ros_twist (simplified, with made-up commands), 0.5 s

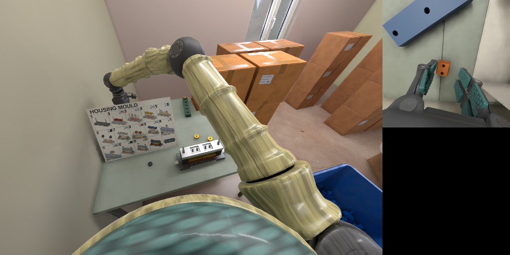R 843 236 80, -1 0 -100, -99 16 1, 51. Base. Head -13 46. Camera 128 -18 624, 68 -16 -72, -23 -97 0

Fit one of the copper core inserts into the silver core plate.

twist: {linear: {x: 0.002, y: 0.004, z: -0.030}, angular: {x: 0.00, y: 0.00, z: 0.00}}
gripper: {position: 0.051}
cmd_vel: {linear: {x: 0.000, y: 0.000}, angular: {z: 0.000}}
head: {pan: 0.00, tilt: 0.00}
